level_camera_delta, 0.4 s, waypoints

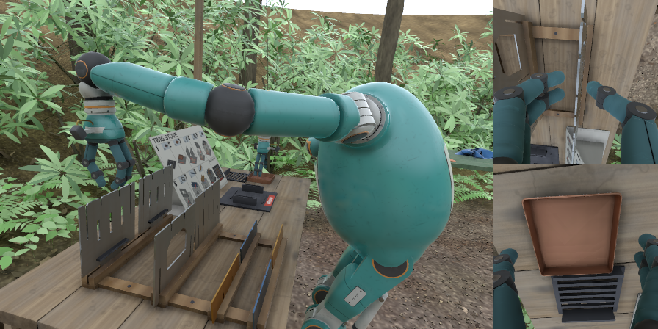R 101 396 1414, 0 100 0, -29 0 -96, 126, tips 0 -79 143, 12 79 144, -12 79 144. L -291 221 623, 8 100 -3, -96 8 25, 26, tips 0 22 146, 12 -21 146, -12 -21 146. Base. Camera 448, 2 25 97, 100 -6 0

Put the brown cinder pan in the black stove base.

R500502500500500500500t500500500i500500500m500500500 L501500500500500500501t500500500i500500500m500500500 B500500500
